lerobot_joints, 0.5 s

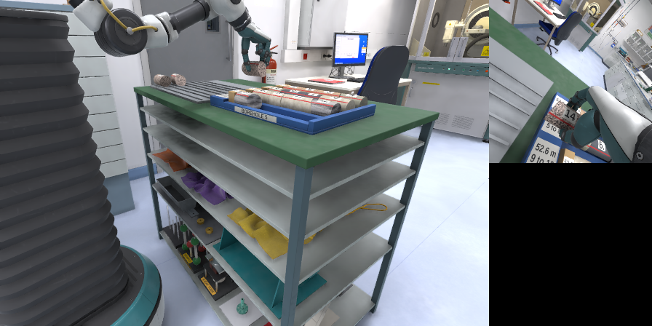R joints 32 7 81 -1 -71 10, 621 -303 995, 9 -1 -100, 98 -19 9, 42, tips 15 18 124, 23 75 125, 6 76 125, -10 41 57, -22 40 52. Torso joints 453. Base. Camera -107 -901 1060, 68 60 -41, 67 -75 1
{"j1.pos": 32.2, "j2.pos": 7.0, "j3.pos": 80.9, "j4.pos": -0.5, "j5.pos": -71.2, "j6.pos": 9.7, "grip.pos": 44, "thumb_x.pos": 15.2, "thumb_y.pos": 18.4, "thumb_z.pos": 124.4, "index_x.pos": 23.3, "index_y.pos": 75.3, "index_z.pos": 125.4, "middle_x.pos": 6.1, "middle_y.pos": 75.5, "middle_z.pos": 124.9, "ring_x.pos": -9.6, "ring_y.pos": 41.3, "ring_z.pos": 56.8, "little_x.pos": -21.6, "little_y.pos": 40.4, "little_z.pos": 52.0, "t1.pos": 453.4, "forward.pos": 0.0, "left.pos": 0.0, "turn_left.pos": 0.0}

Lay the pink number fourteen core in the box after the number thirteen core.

{"j1.pos": 16.7, "j2.pos": 27.3, "j3.pos": 97.6, "j4.pos": 19.2, "j5.pos": -71.7, "j6.pos": 13.3, "grip.pos": 29, "thumb_x.pos": 18.3, "thumb_y.pos": 52.8, "thumb_z.pos": 113.2, "index_x.pos": 21.6, "index_y.pos": 56.3, "index_z.pos": 121.1, "middle_x.pos": 5.3, "middle_y.pos": 59.2, "middle_z.pos": 119.8, "ring_x.pos": -10.6, "ring_y.pos": 42.3, "ring_z.pos": 55.9, "little_x.pos": -21.3, "little_y.pos": 40.5, "little_z.pos": 51.9, "t1.pos": 453.5, "forward.pos": -0.1, "left.pos": 0.2, "turn_left.pos": 0.0}
